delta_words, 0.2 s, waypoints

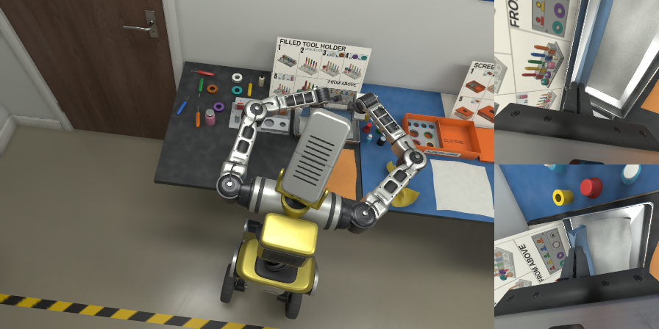R 547 1276 1017, 5 88 47, -9 47 -88, 2. L 368 1276 1037, 5 88 47, -9 47 -88, 2. Base. Camera 1387, 5 87 49, 100 -6 0

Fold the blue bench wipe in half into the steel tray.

R left 1 down 12 near 16 tipnear 1 close 1 L left 2 down 12 near 15 tipnear 1 close 2 B500500500
